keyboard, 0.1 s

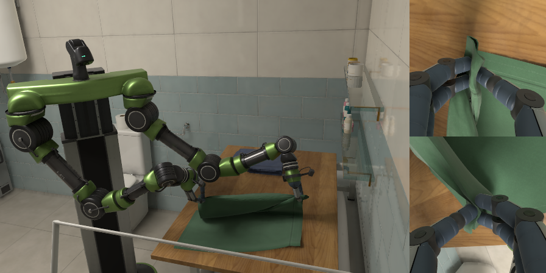R -55 766 1295, 38 89 24, -53 42 -73, 0, tips 0 -9 144, 12 5 146, -12 5 146. L 355 789 1297, 28 95 12, -15 17 -97, 1, tips 0 5 145, 12 -14 146, -12 -14 146. Base. Camera 909, -2 35 93, 100 5 0

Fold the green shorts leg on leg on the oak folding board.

R> a2 f3 s4 i1 q1 L> a2 f2 s6 i1 l1 x1
